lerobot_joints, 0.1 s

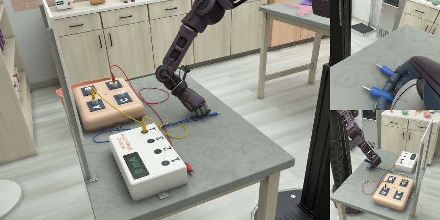R joints 55 42 -112 45 -38 74 72, 337 -285 -4, -45 -3 -89, -10 99 2, 2, tips 16 27 89, 16 47 90, 6 37 61, -8 34 54, -17 33 49. Torso joints 785. Base. Camera 879 560 582, -36 -79 -49, -88 46 -9
{"j1.pos": 54.8, "j2.pos": 42.2, "j3.pos": -112.0, "j4.pos": 45.2, "j5.pos": -37.6, "j6.pos": 73.6, "j7.pos": 72.4, "grip.pos": 3, "thumb_x.pos": 16.2, "thumb_y.pos": 27.2, "thumb_z.pos": 89.1, "index_x.pos": 15.6, "index_y.pos": 47.3, "index_z.pos": 90.2, "middle_x.pos": 5.6, "middle_y.pos": 37.1, "middle_z.pos": 61.0, "ring_x.pos": -8.2, "ring_y.pos": 33.7, "ring_z.pos": 54.4, "little_x.pos": -17.5, "little_y.pos": 32.6, "little_z.pos": 49.4, "t1.pos": 785.4, "forward.pos": 0.0, "left.pos": 0.0, "turn_left.pos": 0.0}

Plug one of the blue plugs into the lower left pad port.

{"j1.pos": 54.8, "j2.pos": 42.1, "j3.pos": -112.0, "j4.pos": 45.2, "j5.pos": -37.5, "j6.pos": 73.6, "j7.pos": 72.4, "grip.pos": 0, "thumb_x.pos": 16.3, "thumb_y.pos": 40.9, "thumb_z.pos": 83.4, "index_x.pos": 18.5, "index_y.pos": 34.9, "index_z.pos": 82.6, "middle_x.pos": 5.6, "middle_y.pos": 37.0, "middle_z.pos": 58.2, "ring_x.pos": -8.2, "ring_y.pos": 33.7, "ring_z.pos": 51.9, "little_x.pos": -17.0, "little_y.pos": 32.5, "little_z.pos": 47.5, "t1.pos": 785.3, "forward.pos": -0.2, "left.pos": 0.1, "turn_left.pos": 0.0}
